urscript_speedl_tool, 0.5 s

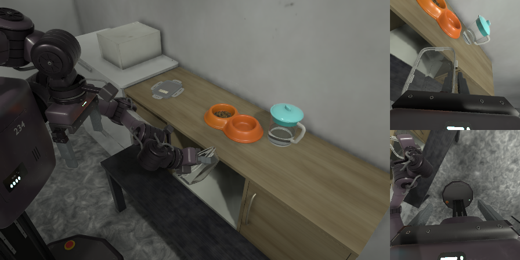R -239 415 462, 0 100 0, -17 0 -99, 110. L 37 661 648, 73 54 43, 69 -62 -38, 12. Camera 1537, 0 63 77, 100 -1 0

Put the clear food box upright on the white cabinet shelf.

speedl(in_tool([0.000, 0.000, 0.000, 0.00, 0.00, 0.00]), a=5) # right
rq_move(0) # right
speedl(in_tool([-0.140, -0.150, 0.113, 0.04, -0.05, 0.68]), a=5) # left
rq_move(255) # left
